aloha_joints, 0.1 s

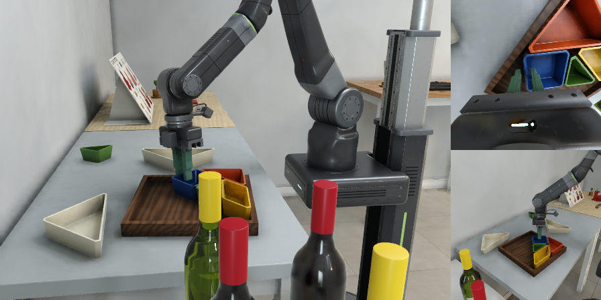R joints -25 39 90 7 52 -18, 508 166 48, -5 8 -99, -62 78 10, 20. Torso joints 480. Base. Camera 533 1152 416, -12 -95 -30, -99 13 0
[-0.444, 0.689, 1.566, 0.127, 0.901, -0.309, 0.18, 0.480, 0.000, 0.000, 0.000]

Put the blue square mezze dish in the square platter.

[-0.445, 0.688, 1.568, 0.127, 0.896, -0.309, 0.22, 0.480, 0.000, 0.000, 0.000]
